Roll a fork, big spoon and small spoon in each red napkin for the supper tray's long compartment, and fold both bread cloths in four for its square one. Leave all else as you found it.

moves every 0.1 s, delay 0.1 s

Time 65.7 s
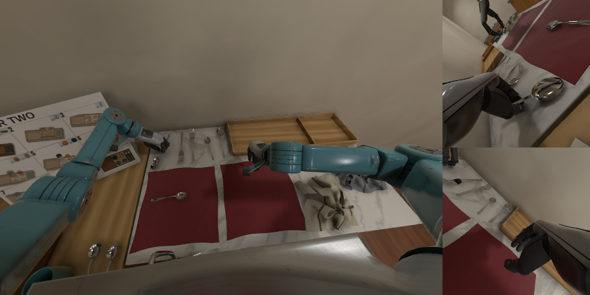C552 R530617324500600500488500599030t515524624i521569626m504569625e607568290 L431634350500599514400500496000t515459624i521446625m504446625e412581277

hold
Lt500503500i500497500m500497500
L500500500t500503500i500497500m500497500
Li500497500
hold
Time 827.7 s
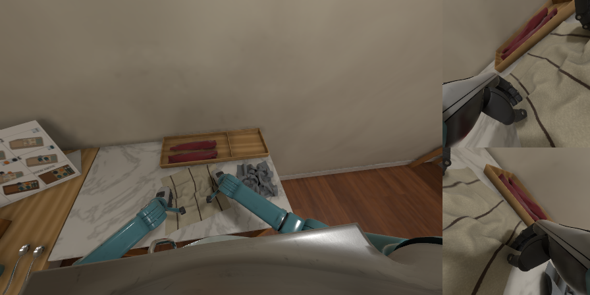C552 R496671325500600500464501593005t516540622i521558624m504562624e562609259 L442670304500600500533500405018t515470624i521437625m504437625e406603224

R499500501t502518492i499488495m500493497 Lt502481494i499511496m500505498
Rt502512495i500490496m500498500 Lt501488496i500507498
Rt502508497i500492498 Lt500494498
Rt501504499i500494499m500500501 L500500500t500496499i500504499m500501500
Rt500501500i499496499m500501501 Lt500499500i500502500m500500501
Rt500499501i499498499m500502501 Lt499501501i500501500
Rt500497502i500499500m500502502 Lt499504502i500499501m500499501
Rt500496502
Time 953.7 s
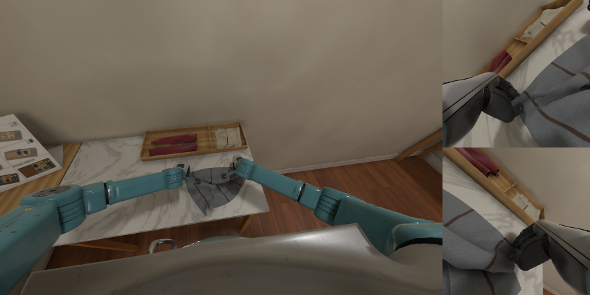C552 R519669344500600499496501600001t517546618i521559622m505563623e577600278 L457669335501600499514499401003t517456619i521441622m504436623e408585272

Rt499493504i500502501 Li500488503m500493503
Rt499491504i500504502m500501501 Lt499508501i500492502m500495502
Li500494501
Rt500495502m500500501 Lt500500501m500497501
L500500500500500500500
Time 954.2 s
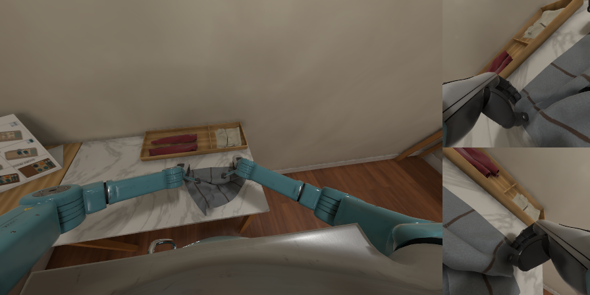C552 R519668344500600499496501600012t515536623i521562624m505564624e577600278 L457668335501600500514500401033t515477624i521429626m504429626e408585272

Rt500499501 Lt500499500
R500501500 Li501500500
Rm500499500 Li500503500
Ri500499500 Lm499500500
hold
Rt500499500i500500501
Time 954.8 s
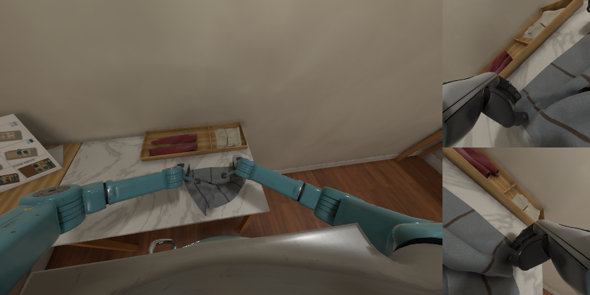C552 R519668344500600499496501600012t515535624i521563625m505563625e577600278 L457668335501600500514500401033t515476624i521429626m504428626e408585272

hold
Rt500502499i500498500m500499500 L499501501t500499500i500503500m501501500
R501501501501500500500t501508498i500495499m500497500 L499502502t501494499i500506499m501503499
R502501502502500500500t501515495i500491496m500495498 L498503503501500501500t500497500i500504500m500505500
Rt502519492i499488495m500493497 Lt501491498i500507498m500504499
R500500502t502517493i499489496m500493498 L499502502t501481494i499513496m500507498
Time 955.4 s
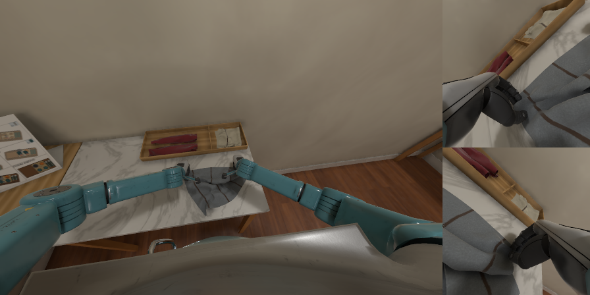C552 R520668345500600501496499600000t516543621i521557623m505559624e578600278 L457668336500600501514501401024t515473624i521435625m504433625e408585272

L499502503t503470488i499520493m500510496
R500500502t503521490i500485494m500494498 L500501503t503474489i499517494m500510497
Rt503520491 L500500503i500512495m500507498
R500500501t502518491i499486494m500495498 L500500503t503482492i500514494m500505499
Rt502516493i498487495 L499500503t503481492i500516494m500504500
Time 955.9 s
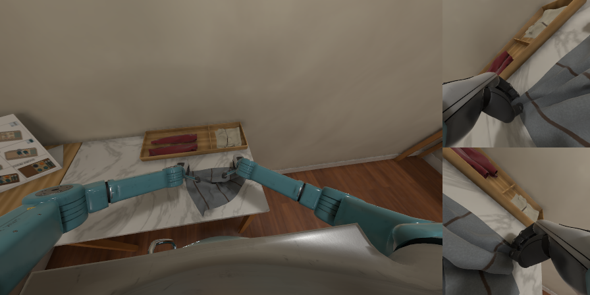C552 R520668346500600501496499600000t516545621i522557624m504555623e577600278 L456669338500600501514501401000t517456619i521444623m504445621e409585273

R500501502 L499500503t502481491i499517493m500504499
Ri499486495 L499500503t502480490i498518493m501504499
R500500501t503523488i499482492m500494497 Lt502479490i497519492m501505499
R500500501501500500500t503524487i498481492m500493497 L500501502501500500500
Rt503525487 L500501502t502478489i498520491
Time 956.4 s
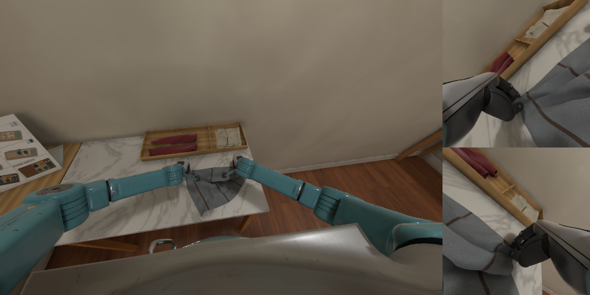C552 R520668346500600501496499600000t516546622i524556624m504554623e577600279 L456668339500600501514501401000t516455620i519444624m505448622e410585273

Ri497481491m501493497 Lt503477488i502522490m500505498
Rt506525487 L499501501
Ri500479491m501492497 Lt502477488i500522490
Ri493484492m501491496 Lm500505498
Rt504524487
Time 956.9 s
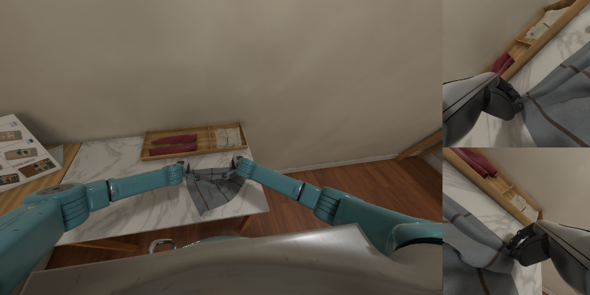C552 R520668346500600502496498600000t514548621i525553624m504554624e577600279 L456668340500600502514502401000t518455621i521444625m504449622e410585273

Ri497482491 Lt502476488i499522490
Rm501489495 Li499523490
hold
Lt502475486m501505497
Lt502474486i498523489m501506497
Rt507525486
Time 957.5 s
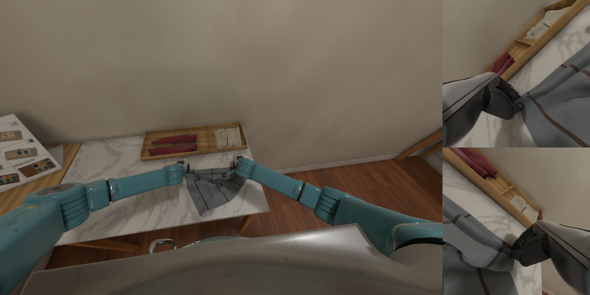C552 R520668347500600502496498600000t512547621i519555624m504555625e577600279 L456668340500600502514502401000t518455622i521444625m504450622e410585273

hold
Li497523489
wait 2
R500500501 L500501499
R500499501 L500500499
R500497501 L500497500
R500494501499499500500 L500494500499500500500
R500492500499498500500 L500492501
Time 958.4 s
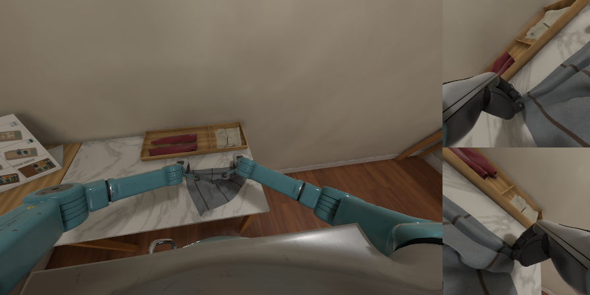C552 R520667346500600502496498600000t512547621i519554624m504555625e578599279 L456667339500600501514501401000t519456622i522445625m505450622e409584273

R500491500 L500491501
R500490501499499500500 L501490501499500500500
R500489501499498500500 L500489501
R500486502499498500500 L500486501499500500500
R499483503499498500500 L500483501
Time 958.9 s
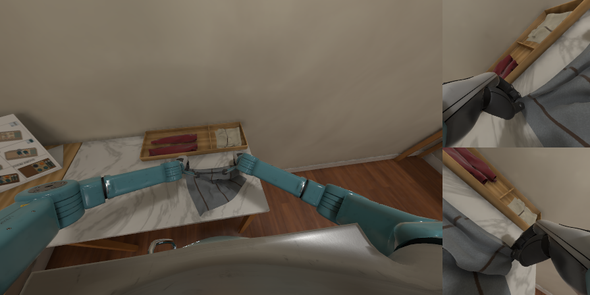C552 R520663347500600500494500600000t512547621i519554624m504555625e579598280 L456663340500600500514500401000t519456622i522445625m505450622e407582274

R499480503 L500480502499500500500e493488506
R499477503498498500500 L500477503498500500500
R500475504 L499476503
R500475504499498500500 L499475503
R499475503499498500500e505490510 L500475503499500500500
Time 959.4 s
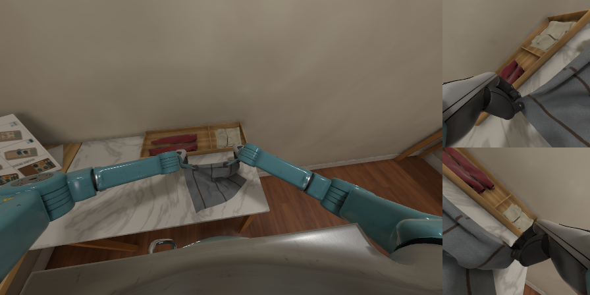C552 R519651348500600498491502600000t512547621i519554624m504556625e582595283 L456652341500600498514498401000t518455622i522444626m505450622e404577276

R499475504498498500500 L500474503498500500500
R499475505 L500474503
R499475504498499500500 L500475502498500499500
R500475504499498499500 L499475503
R500474504499498499500 L499475503499500500500e495485506
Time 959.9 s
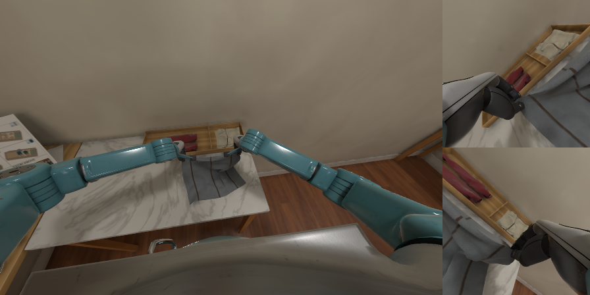C552 R519637350500600496488504599000t512547621i519554624m504556625e584590289 L456637342501600496514495401000t518455622i522444626m505450622e400570278

R499474504499499500500 L500474503
R499473504 L500473503
R500472504 L500473504499500500500
R500472503 L499472504
R499473503 L499472504
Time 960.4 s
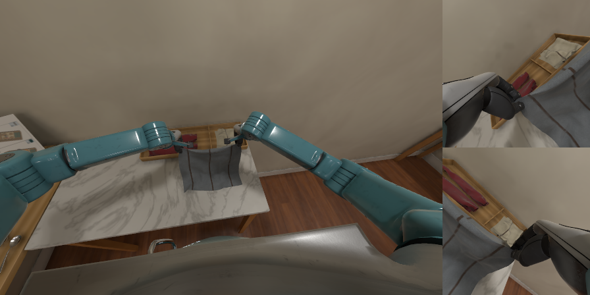C552 R519624352500600495486505599000t512547621i519554624m504556625e584587293 L456624344501600495514495401000t518455622i522444626m505450622e398564281

R499473504 L500473504
R499472504e499487512 L500473504
R499473503 L500473503
R500475503 L499474503
R500478503 L499478503e499486504
